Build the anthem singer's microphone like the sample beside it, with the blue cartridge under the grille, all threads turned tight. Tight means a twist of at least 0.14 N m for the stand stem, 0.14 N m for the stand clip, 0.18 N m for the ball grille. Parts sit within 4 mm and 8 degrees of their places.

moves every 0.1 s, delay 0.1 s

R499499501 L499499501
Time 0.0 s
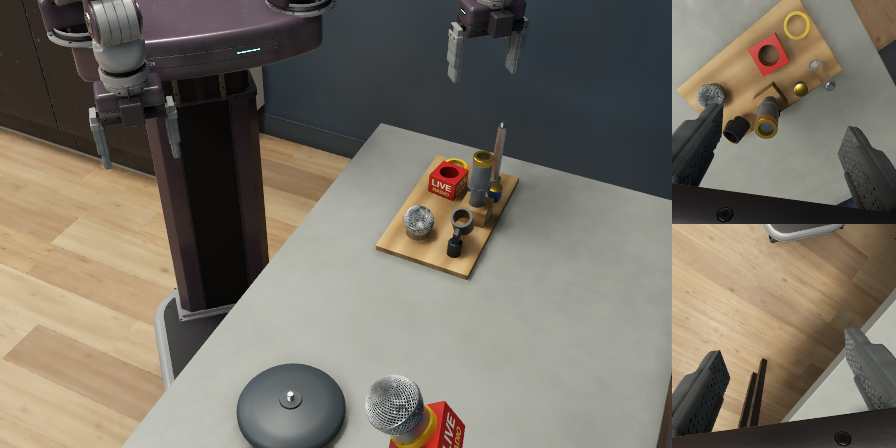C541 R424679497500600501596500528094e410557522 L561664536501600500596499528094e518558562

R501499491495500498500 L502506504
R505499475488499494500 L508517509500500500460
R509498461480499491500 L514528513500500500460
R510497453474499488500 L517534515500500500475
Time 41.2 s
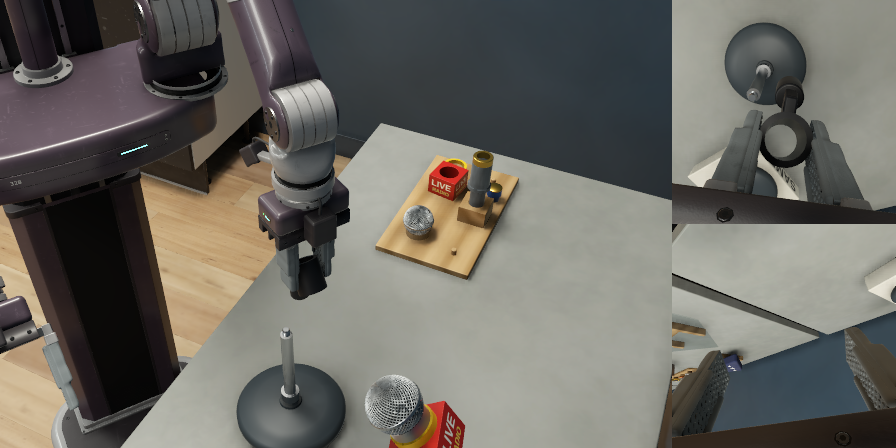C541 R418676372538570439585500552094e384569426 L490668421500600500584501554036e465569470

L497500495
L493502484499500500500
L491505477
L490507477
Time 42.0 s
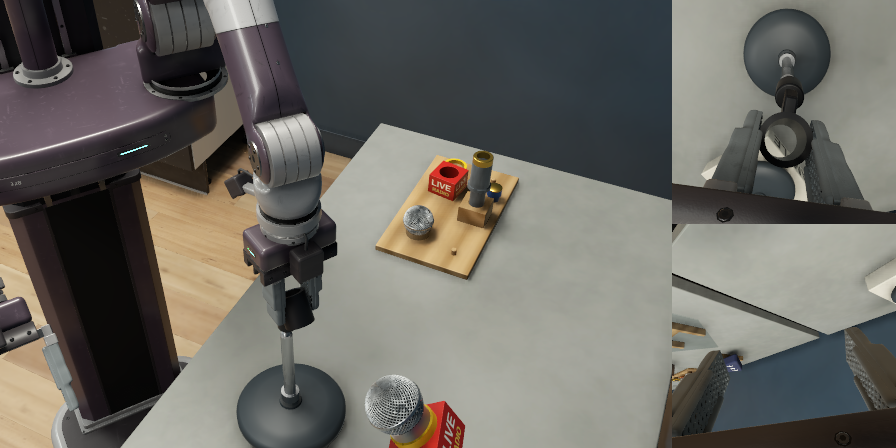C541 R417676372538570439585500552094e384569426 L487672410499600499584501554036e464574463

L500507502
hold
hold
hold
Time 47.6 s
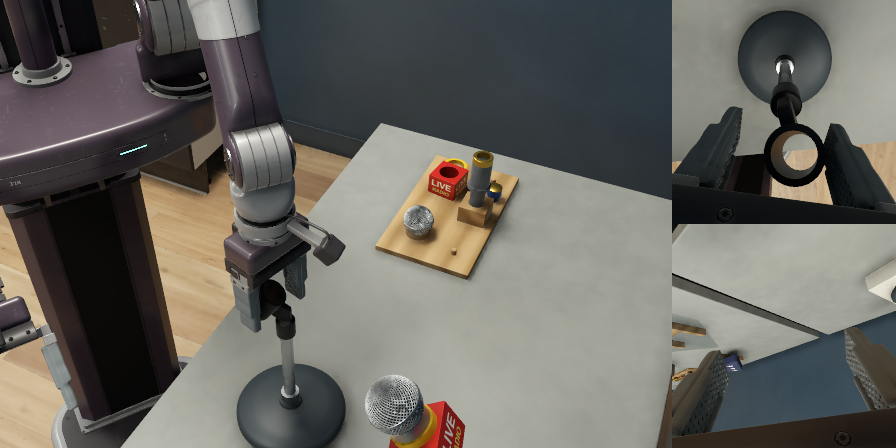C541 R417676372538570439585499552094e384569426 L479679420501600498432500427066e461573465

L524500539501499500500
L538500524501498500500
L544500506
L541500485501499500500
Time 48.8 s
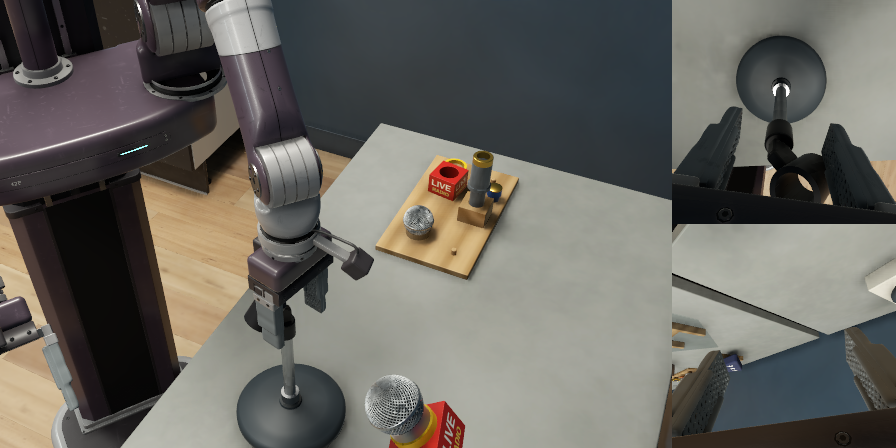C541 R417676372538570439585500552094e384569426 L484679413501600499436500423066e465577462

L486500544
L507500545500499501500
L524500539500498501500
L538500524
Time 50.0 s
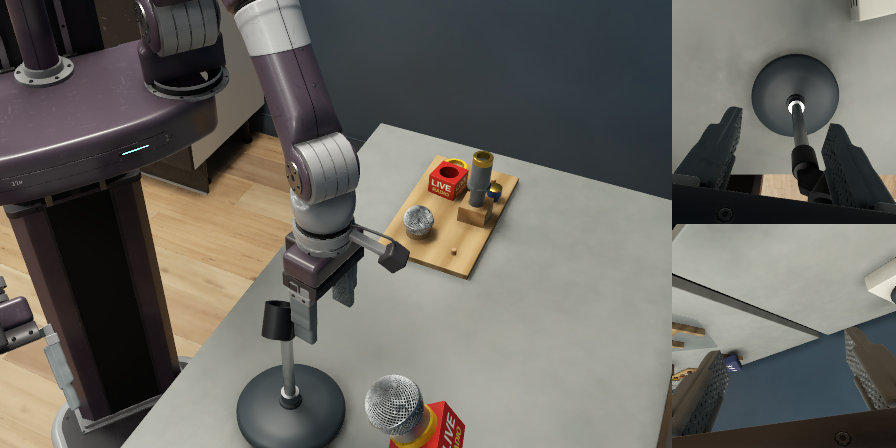C541 R418676372538570439585500552094e384569426 L494680413500600500440500420066e470579463

L456499516499499500500
L469499534499498500500
L483500542
L494500530
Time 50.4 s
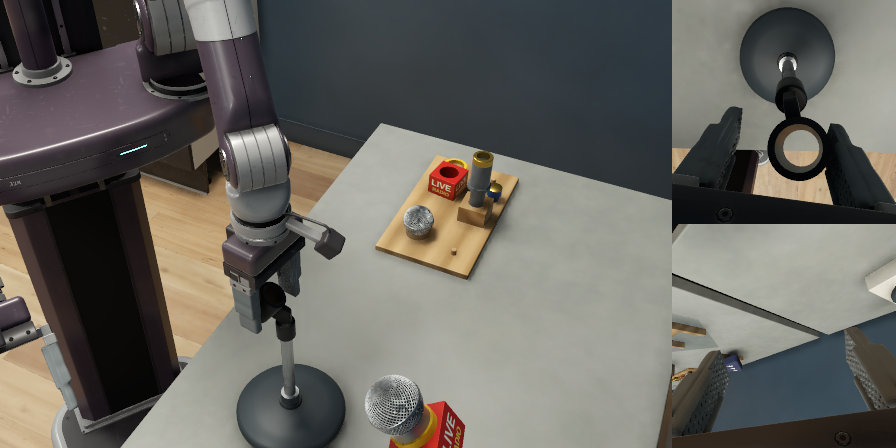C541 R417676372538570439585499552094e384569426 L478680421502600499442500418066e461573465

hold
L501500502501500501500
L500499500
hold
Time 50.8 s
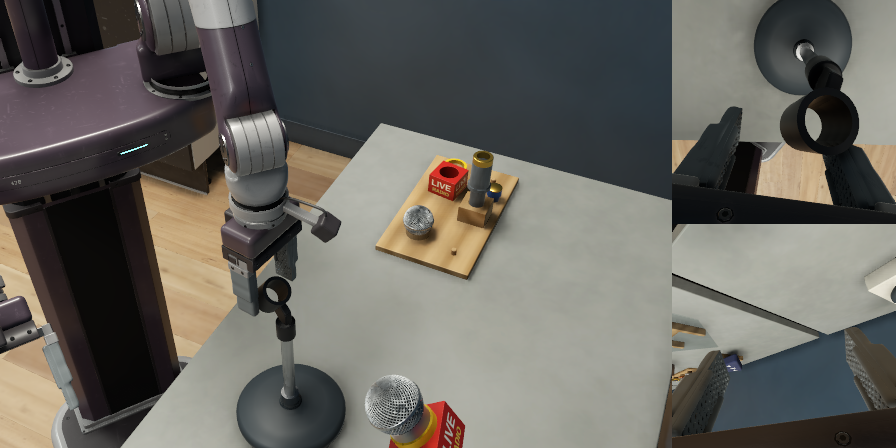C541 R418676372538570439585500552094e384569426 L478680426501600499442500418066e460571469

L502499504
L512499518
L525500529500499500500
L538499522500498500500
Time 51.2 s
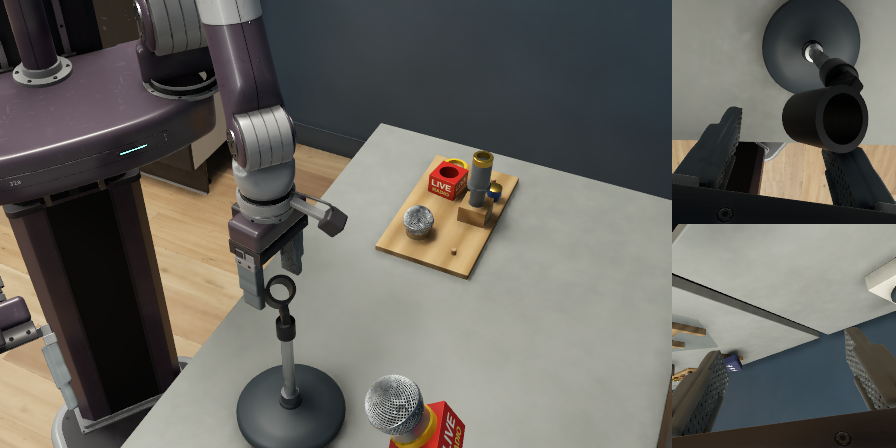C541 R417676372538570439585499552094e384569426 L481680430501600499442500418066e461570471

L544499506500498500500
L541500485
L531500468500499499500
L512499458500499499500
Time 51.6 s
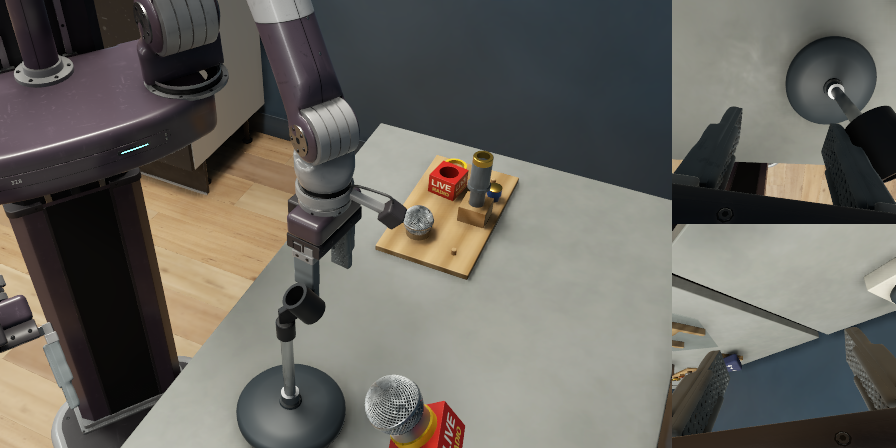C541 R418676372538570439585500552094e384569426 L498680430500600499444499417066e470572472

L493499456500498499500
L473499464
L459499477499499499500
L454499497499499500500
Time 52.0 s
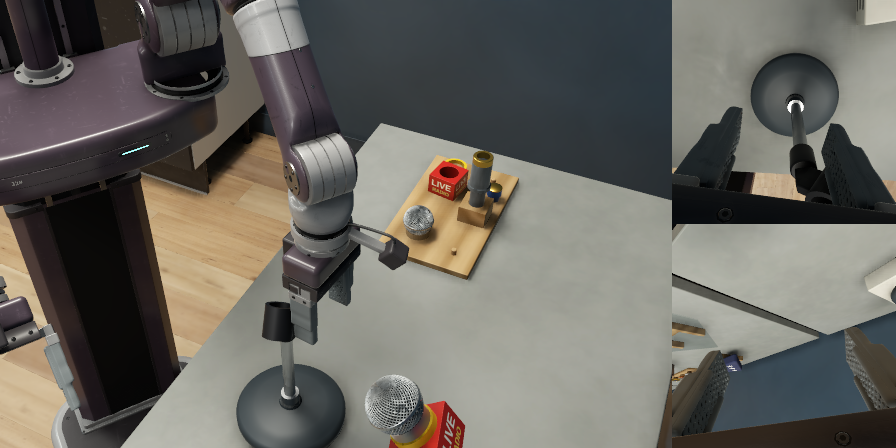C541 R418676372538570439585500552094e384569426 L493680413501600500446500416066e470579463

L456499516499499500500
L469499533500499500500
L485499543500499501500
L506500545500498501500
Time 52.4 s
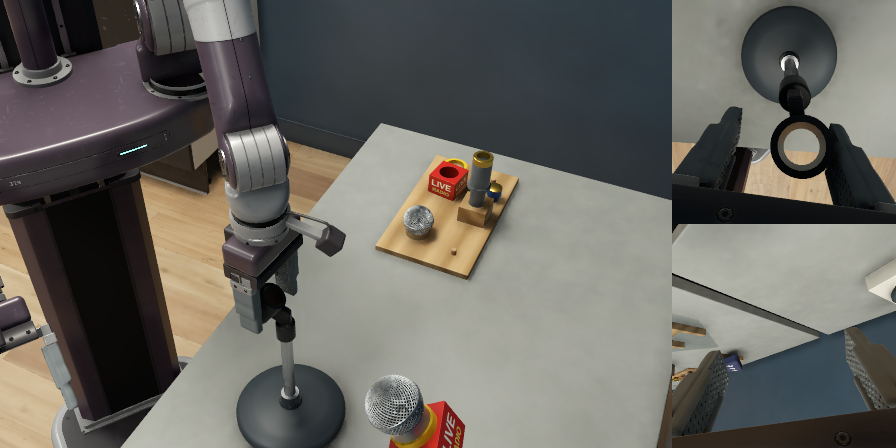C541 R417676372538570439585499552094e384569426 L478680421501600499447500415066e461573465

L524500540
L538500523
L544500506501499500500
L541500485501498500500
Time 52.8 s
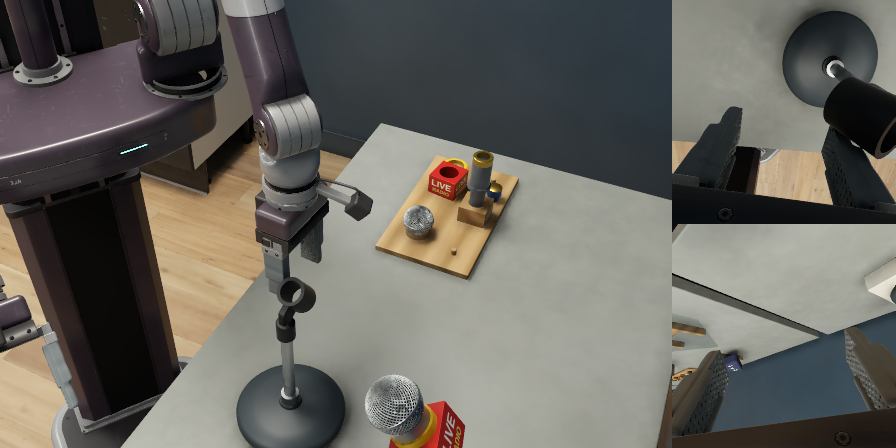C541 R417676372538570439585500552094e384569426 L489680434500600499449499414066e465569473

L531499469
L513499459500499499500
L494499456
L474499463499498499500
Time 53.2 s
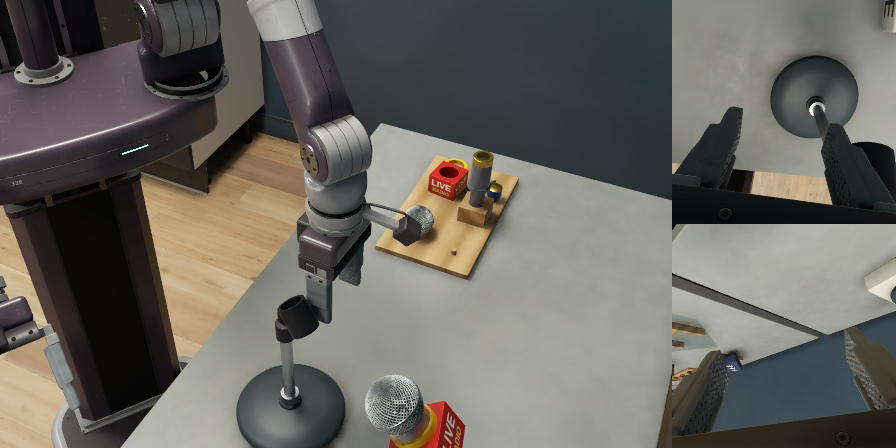C541 R418676372538570439585500552094e384569426 L499680421500600500451500413066e472576467

L460499476
L454499497
L457499517500499500500
L469499534
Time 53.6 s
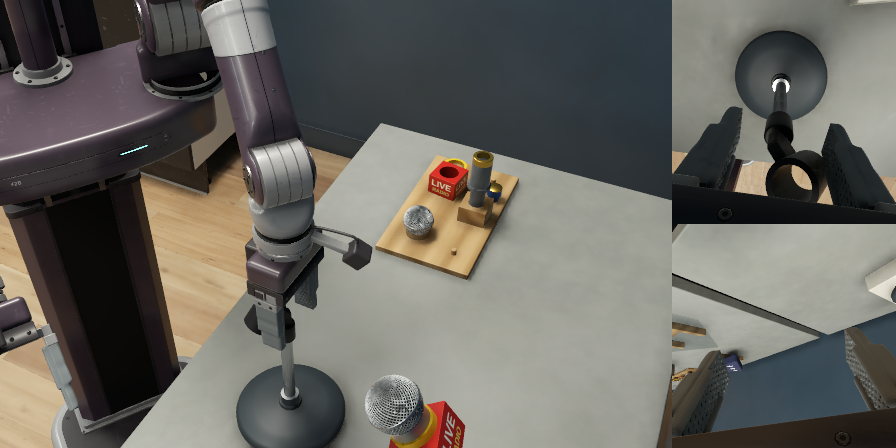C541 R417676372538570439585500552094e384569426 L483680414501600499452500412066e464577462

L485500544500499501500
Re500501500 L506500545500498501500e505484520
L524500539
L538500523
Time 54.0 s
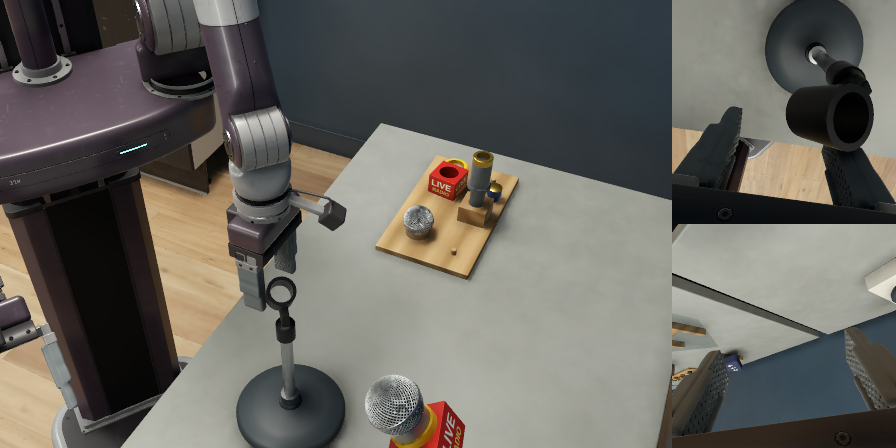C541 R417676372538570439585499552094e384569426 L480680431501600499455499411066e461570470

L544500506501499500500
L541499485501498500500
L531499469
L512500459500499499500
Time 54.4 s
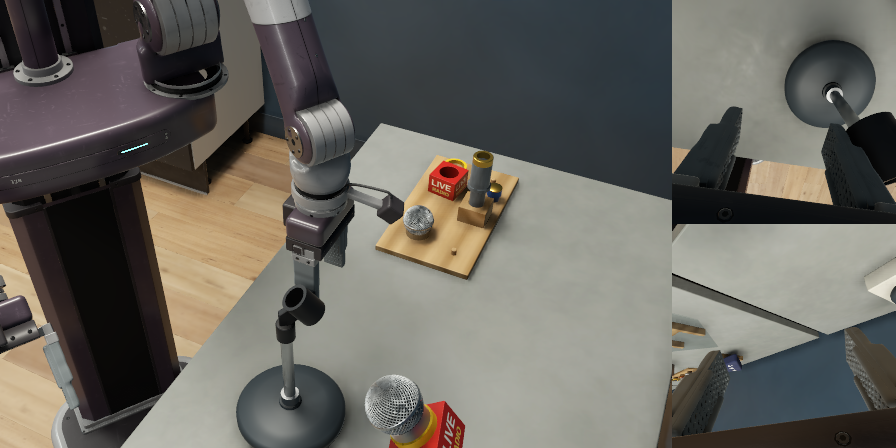C541 R418676372538570439585500552094e384570426 L495681432500600499456499410066e470572471

L494499456499498499500
L474499464
L460499476499499499500
L454499497500499499500
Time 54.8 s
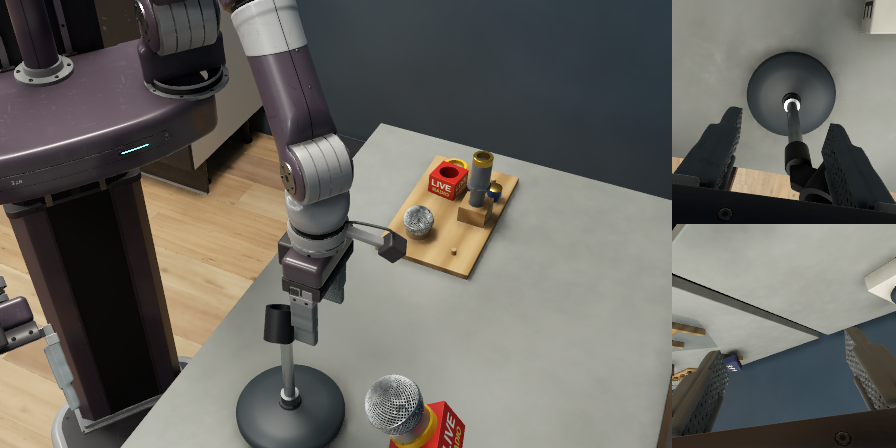C541 R418676372538570439585500552094e384569426 L492681414500600499458500409066e470578463

L456499516500499500500
L470499533
L485500544500499501500
L506500546500498501500
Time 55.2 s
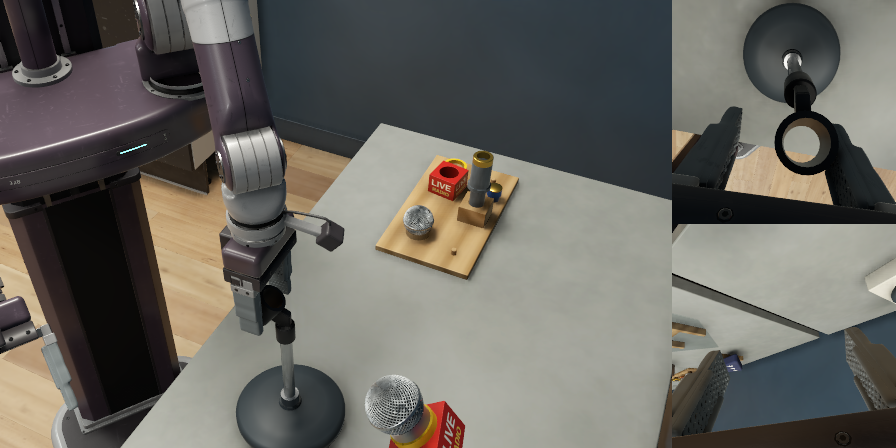C541 R417676372538570439585499552094e384569426 L478681419501600499459500409066e460573465

L524500539
L537500524500499500500
L544500506501499500500
L541499485501498500500
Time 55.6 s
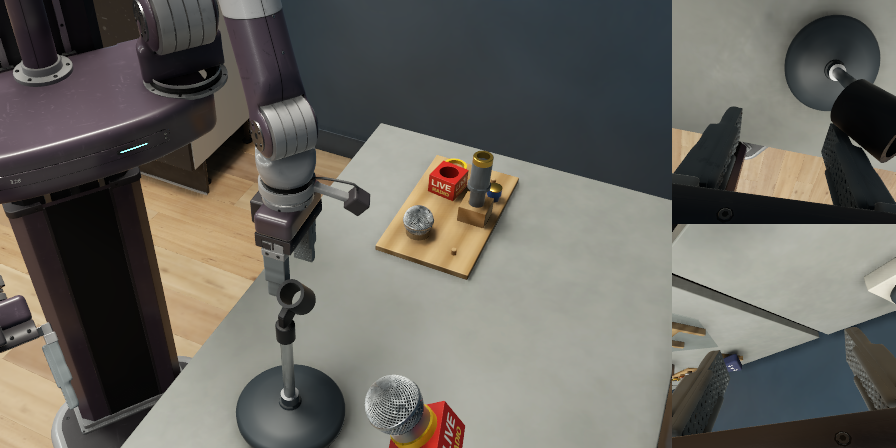C541 R417676372538570439585500552094e384570426 L488681435500600498461499408066e465569473

L532499469
L514499459500499499500
L494499456500499499500
L473499464499498499500
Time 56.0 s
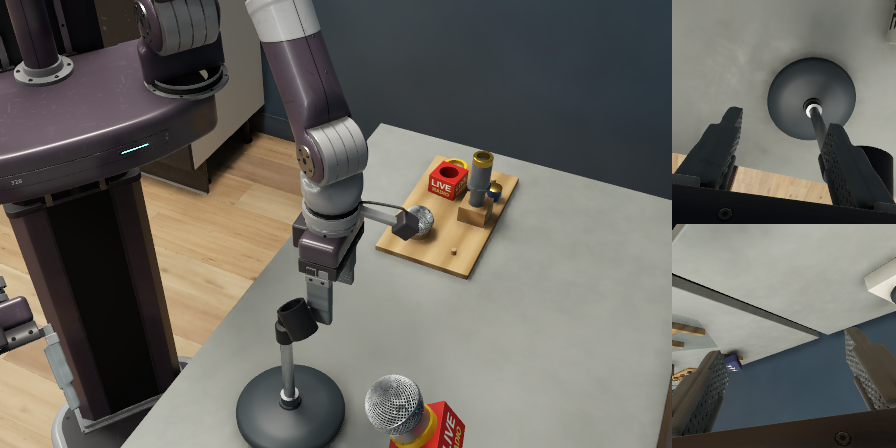C541 R418676372538570439585500552094e384569426 L498681422500600500463500407066e472576467

L460499476
L455499497
L457499514500499500500
L471499525
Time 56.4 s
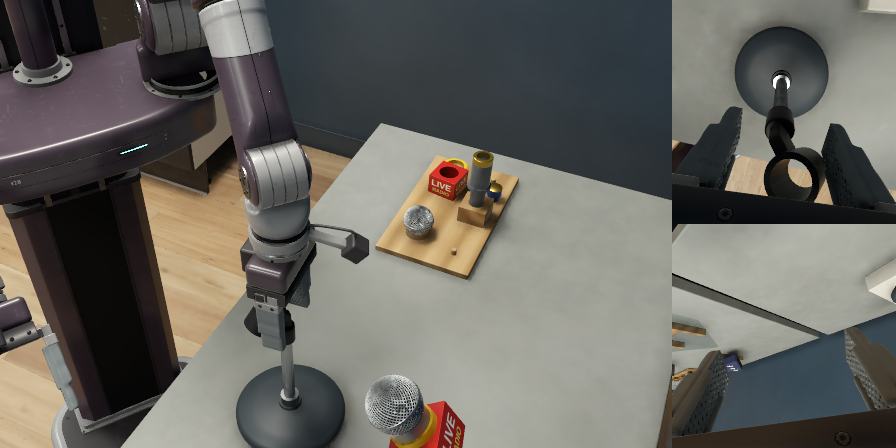C541 R417676372538570439585500552094e384569426 L482681414501600499465500406066e464577462

L486499524
L498498507
L506497489
L506498488
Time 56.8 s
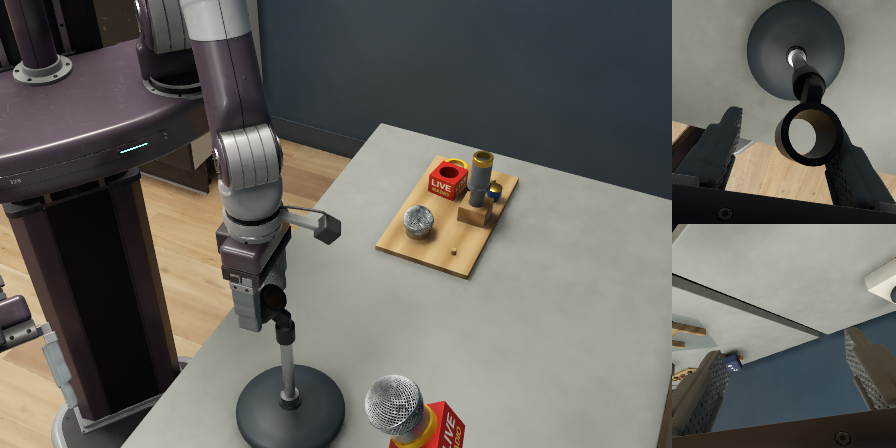C541 R417676372538570439585500552094e384569426 L477681420501600499465499406066e460573465

L502499495
hold
hold
hold
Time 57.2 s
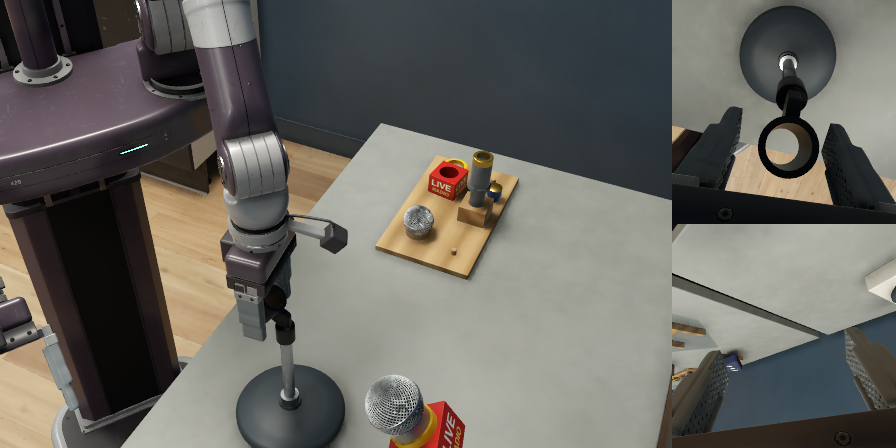C541 R417676372538570439585500552094e384569426 L478680417501600499465500406066e461574464

hold
L500499500500477501504
L500499499500454501500
L500499500500443500500
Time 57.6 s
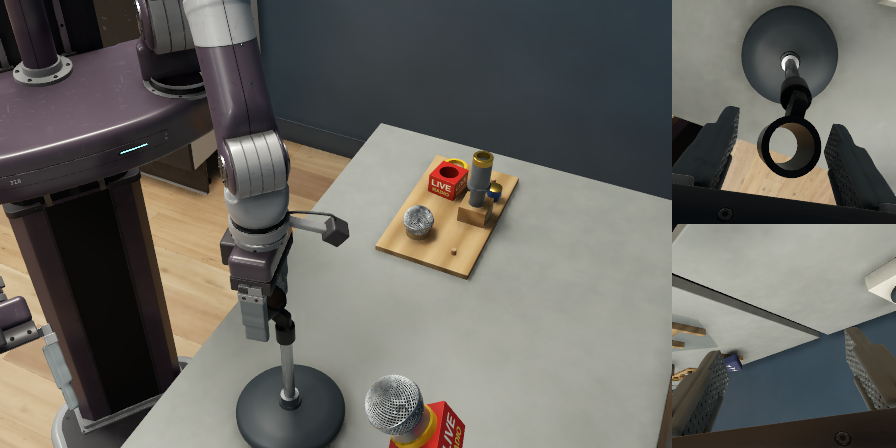C541 R418676372538570439585500552094e384569426 L478680417500600499487499401070e461574464

L499499501500440500500
L499499502500439500500
L500499501500439500500
L500499501500439500500
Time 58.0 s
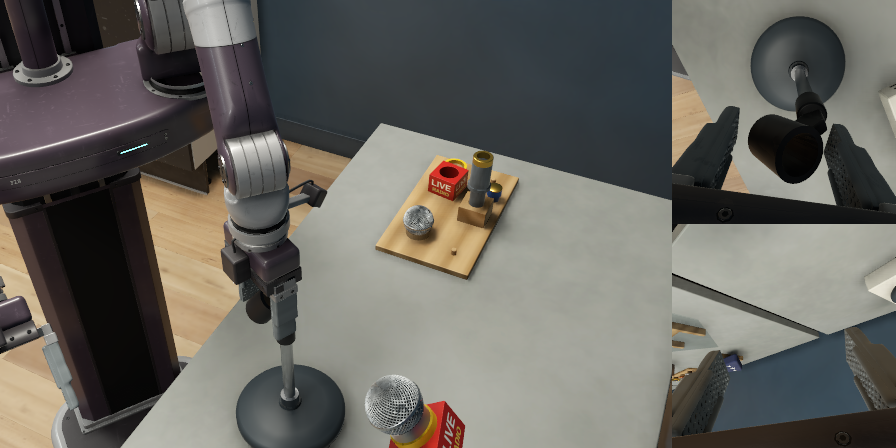C541 R417676372538570439585500552094e384569426 L478680417500600499568499426070e461574464

L499499501500439501500
L499499501500439501500
L500499501500438500500
L500499501500439500500
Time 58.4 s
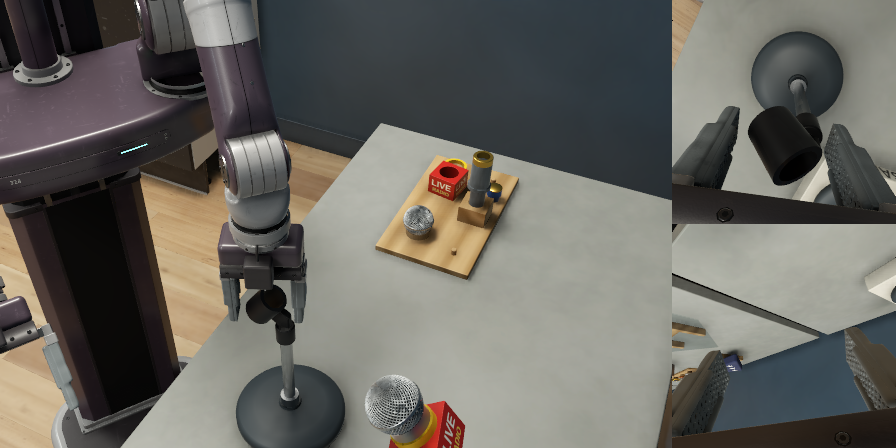C541 R417676372538570439585500552094e384569426 L478680417500600499600500507070e461574464

L499499501500439500500
L499499501500439500500
L500499501500444500460
L500499501500464501460
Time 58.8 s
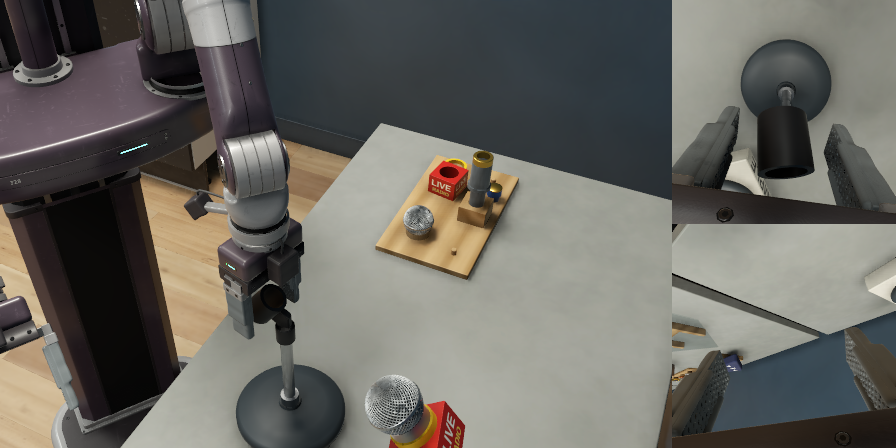C541 R417676372538570439585500552094e384569426 L478680417500600499557500582070e461574464

L500499501500486501460
L500500501500498500490
L500500503500504500490
L502500506500523500490
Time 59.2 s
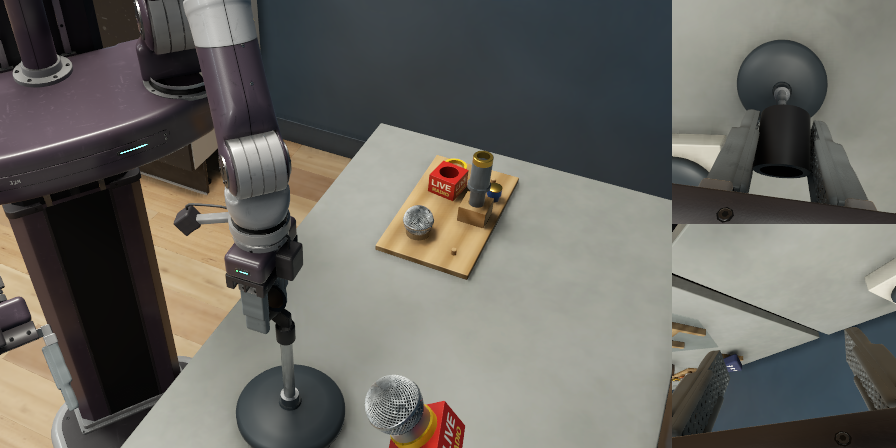C541 R417676372538570439585499552094e384569426 L478680417500600499539501592040e461574464

L505501510500543500500
L508501510500553500500
L510501509500556499500
L511501507500556499500
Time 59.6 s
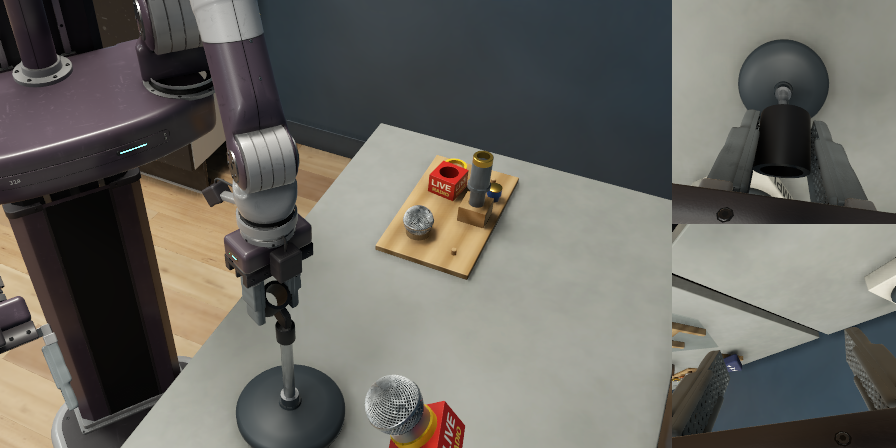C541 R417676372538570439585499552094e384569426 L480680419499600499585501553040e462574465

L512501505500556499500
L513501502501556499500
L513501500500553499500
L510501500500540499500
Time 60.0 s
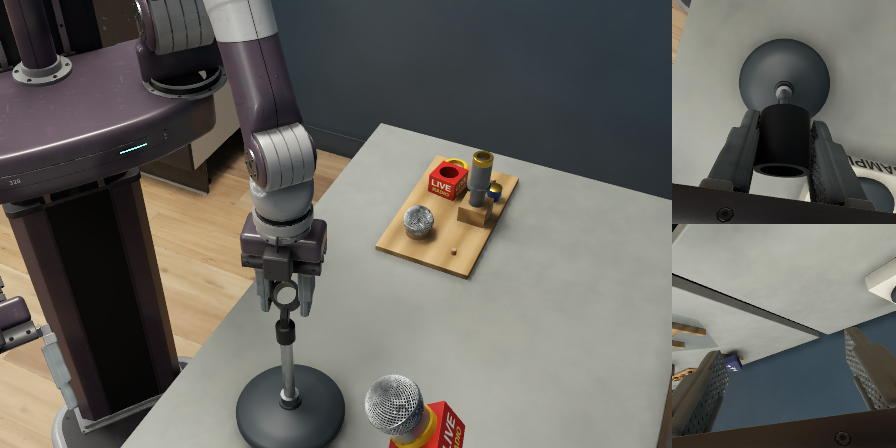C541 R417676372538570439585499552094e384569426 L485680420499600500597501475040e465574465

L507501499499525498500
L504501499499513498500
hold
hold
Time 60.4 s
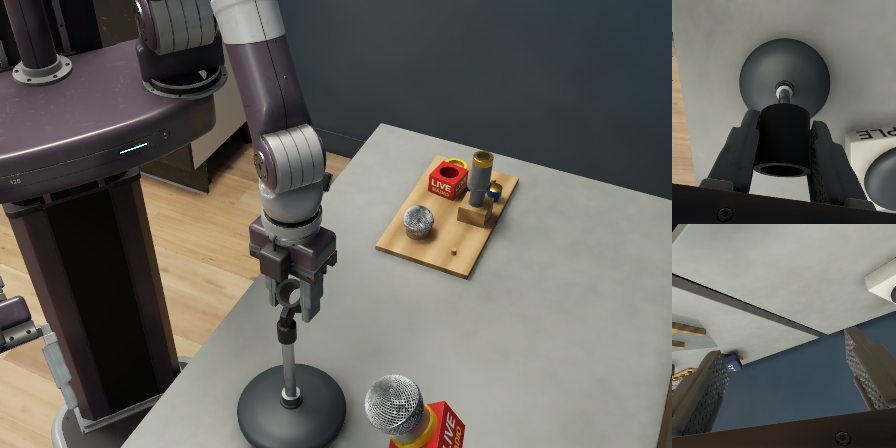C541 R417676372538570439585499552094e384569426 L486680420499600500584501446039e466575465

L500499501500500500500
hold
hold
hold
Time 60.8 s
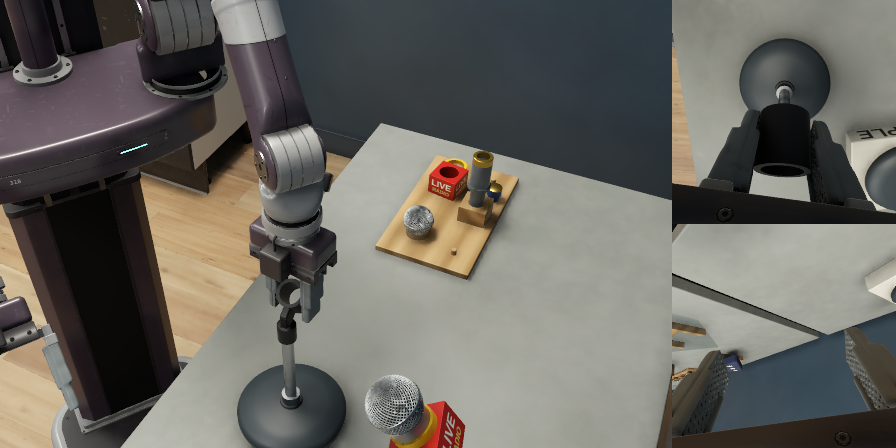C541 R417676372538570439585500552094e384570426 L486680420499600500584501446039e466575465

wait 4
L500499501500500500513
hold
hold
L500491501499501499500
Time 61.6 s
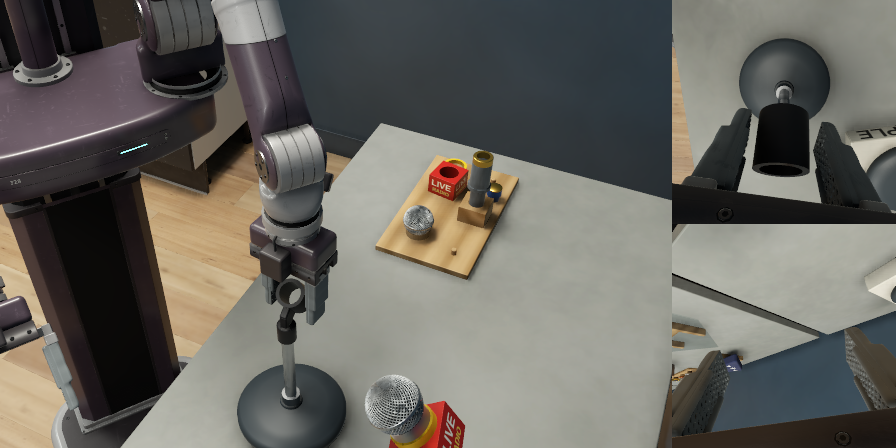C541 R418676372538570439585500552094e384569426 L487680420499600500584501446052e466575465

L500479500
L501471501500500499500
L501470502
L507476510
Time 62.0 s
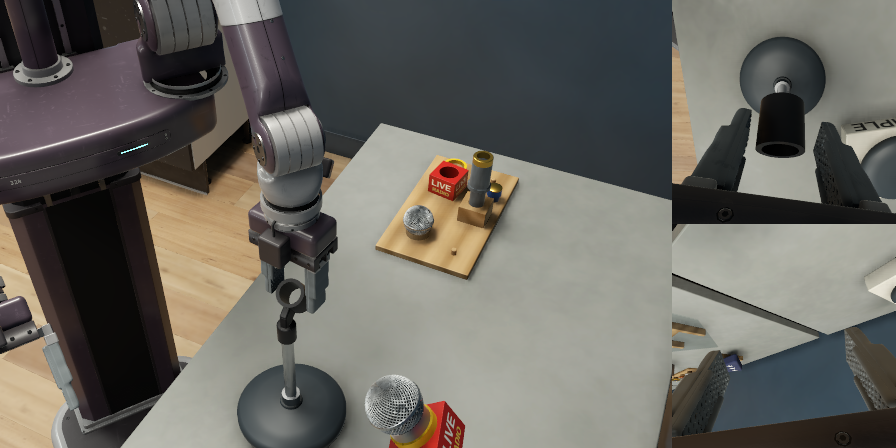C541 R418676372538570439585500552094e384569426 L487673420500600499584500445052e464571468

L516487522
L525496534
L530501540
L532504544
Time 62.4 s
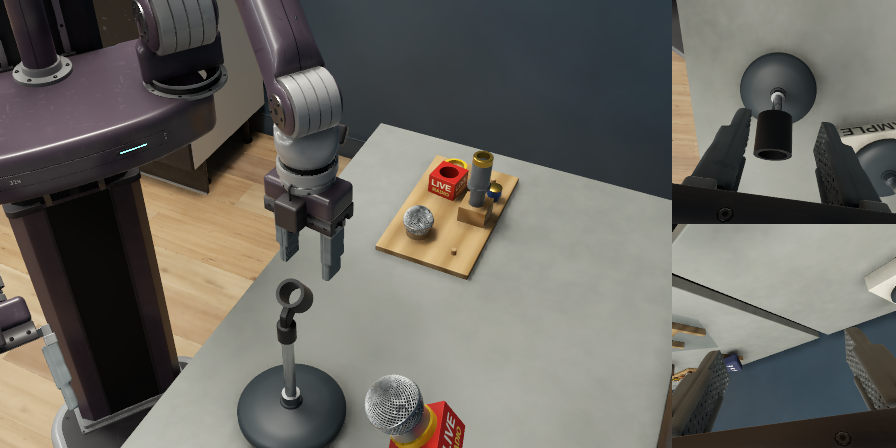C541 R417676372538570439585499552094e384569426 L493667428500600499584500445052e466566475

L532505544
L532507544
L532508544
L532508543
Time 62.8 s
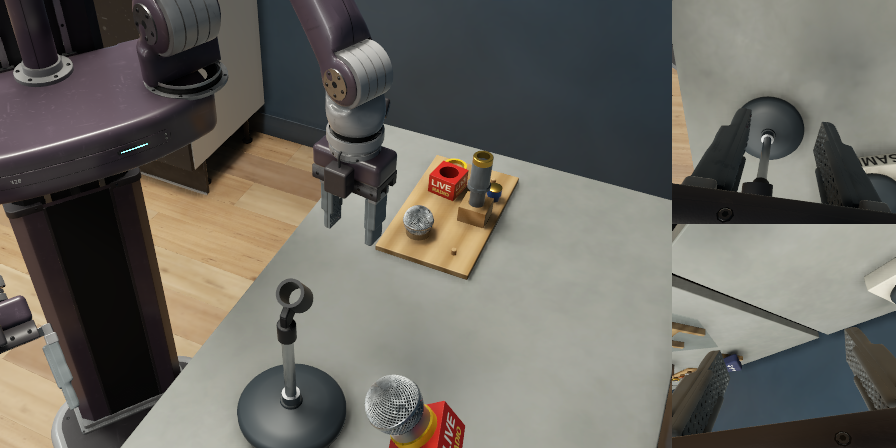C541 R418676372538570439585500552094e384569426 L507669446499600499584500445052e472565483

L531508544
L531509544
L532509544
L532510544
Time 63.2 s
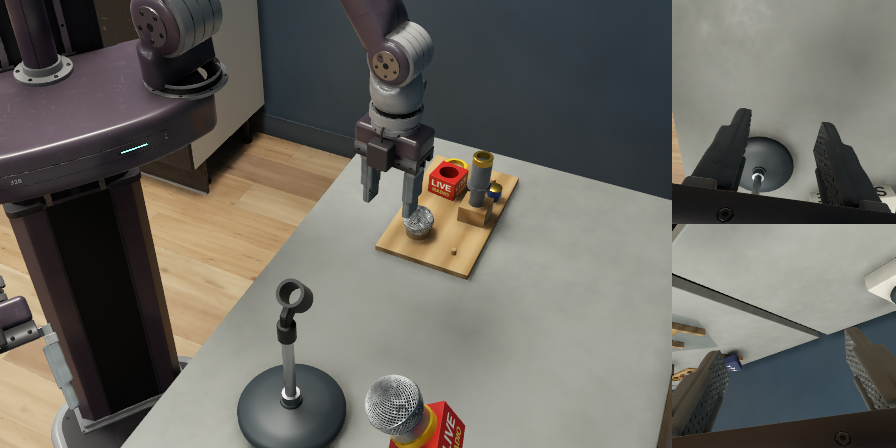C541 R418676372538570439585500552094e384569426 L521673464499600499584500445052e480566491

L532510544
L532511543
L532510543500500498500
L531511543
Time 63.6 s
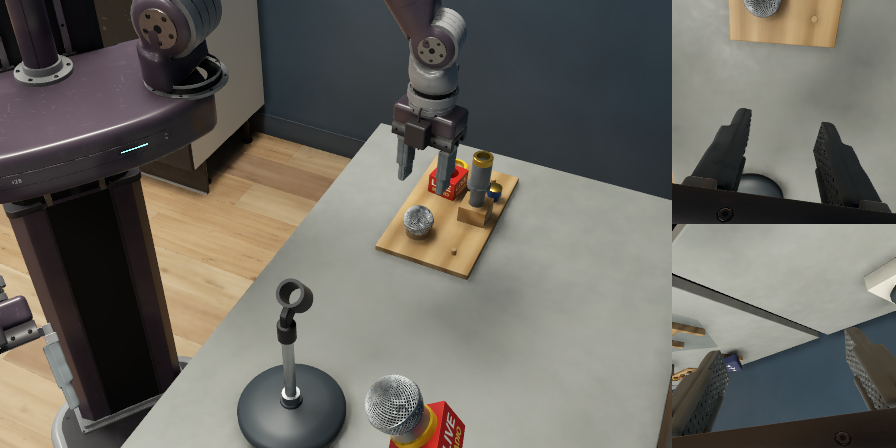C541 R418676372538570439585500552094e384569426 L534677482499600499584500445052e489570499

L531511543
L531512543
L532513543
L532513543
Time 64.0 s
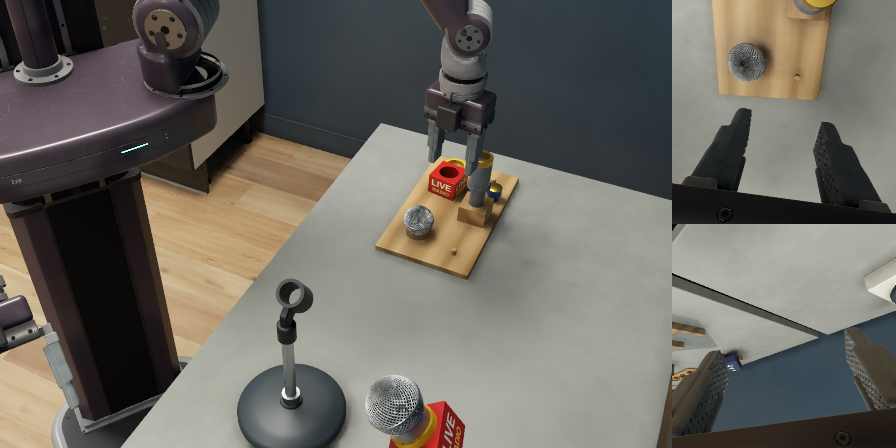C541 R418676372538570439585500552094e384569426 L548682500500600499584499445052e499577508

L531514542
L527514538
L522514531
L514510520
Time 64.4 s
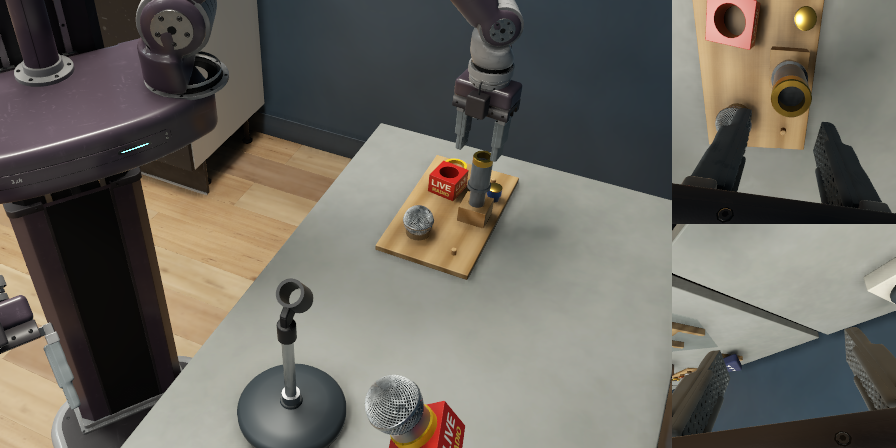C541 R418676372538570439585500552094e384570426 L561688517500600499584499445052e507587517

L506504509
hold
hold
hold
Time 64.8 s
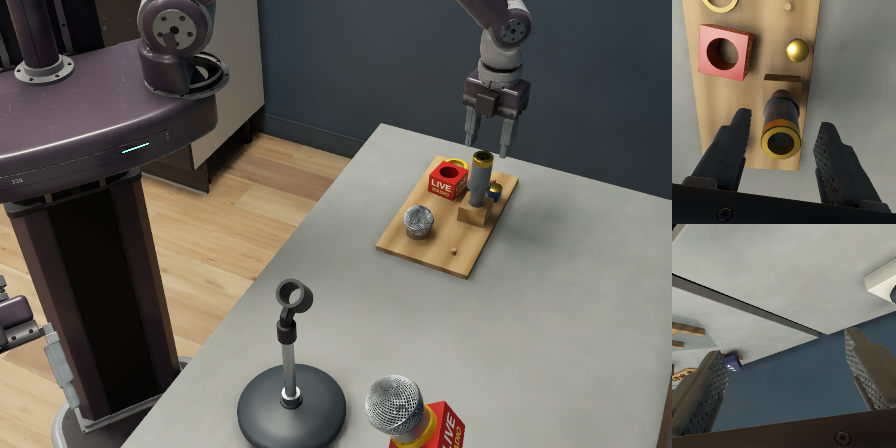C541 R418676372538570439585500552094e384570426 L565691522500600499584499445052e510591520

hold
L496510495
L492519490
L493523491
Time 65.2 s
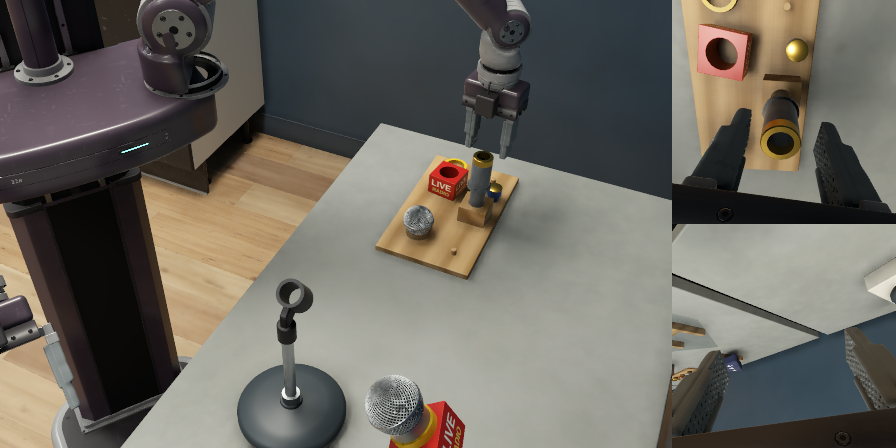C541 R418676372538570439585500552094e384570426 L565693522501600500584499445052e510592519

L496522495
L497521498
L498517500
L498510501
